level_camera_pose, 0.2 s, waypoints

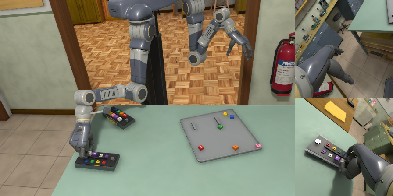R -337 745 742, 0 100 0, -25 0 -97, 5, tips 18 32 107, 18 59 109, 7 45 63, -10 42 56, -22 42 51. L 419 637 1274, 0 100 0, -73 0 69, 96, tips 15 12 123, 21 -106 124, 4 -106 125, -13 -107 122, -28 -104 102. Base. Camera 775, -7 55 83, 99 12 0
R416686435500600500475500403005t500500500i500500500m500500500r500500500l500500500 L605659569500600500427500569096t500500500i500500500m500500500r500500500l500500500 B500500500

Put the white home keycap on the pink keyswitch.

R416686435500600500475501403010t499496500i499504500r500499500
